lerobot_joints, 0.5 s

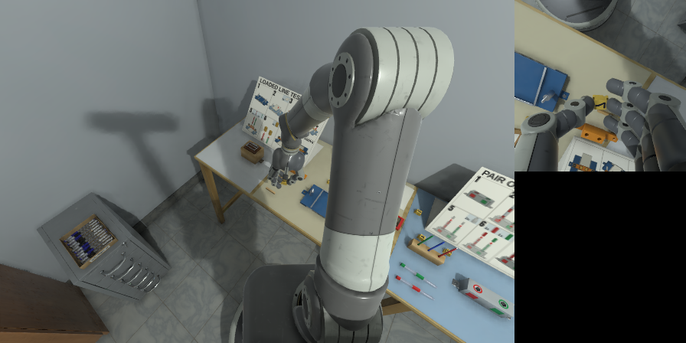R joints 0 23 4 120 -14 42 -78, 514 31 140, 0 0 -100, 29 96 0, 15, tips 0 -20 176, 30 17 178, 0 19 178, -30 17 178. Torso joints 786. Base. Camera 14 155 846, 61 -2 -79, -3 -100 0
{"j1.pos": 0.0, "j2.pos": 23.4, "j3.pos": 4.5, "j4.pos": 120.3, "j5.pos": -13.9, "j6.pos": 42.2, "j7.pos": -77.7, "grip.pos": 10, "thumb_x.pos": 0.0, "thumb_y.pos": -20.2, "thumb_z.pos": 175.9, "index_x.pos": 30.3, "index_y.pos": 16.7, "index_z.pos": 177.8, "middle_x.pos": 0.0, "middle_y.pos": 18.6, "middle_z.pos": 178.1, "ring_x.pos": -30.3, "ring_y.pos": 16.8, "ring_z.pos": 177.8, "t1.pos": 786.1, "forward.pos": 0.0, "left.pos": 0.0, "turn_left.pos": 0.0}

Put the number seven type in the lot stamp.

{"j1.pos": -10.6, "j2.pos": 30.1, "j3.pos": -4.0, "j4.pos": 107.1, "j5.pos": -10.6, "j6.pos": 49.6, "j7.pos": -43.1, "grip.pos": 0, "thumb_x.pos": 0.0, "thumb_y.pos": -19.1, "thumb_z.pos": 175.4, "index_x.pos": 30.3, "index_y.pos": 16.8, "index_z.pos": 177.7, "middle_x.pos": 0.0, "middle_y.pos": 15.5, "middle_z.pos": 177.1, "ring_x.pos": -30.3, "ring_y.pos": 16.9, "ring_z.pos": 177.7, "t1.pos": 786.1, "forward.pos": 0.2, "left.pos": 0.0, "turn_left.pos": 0.0}
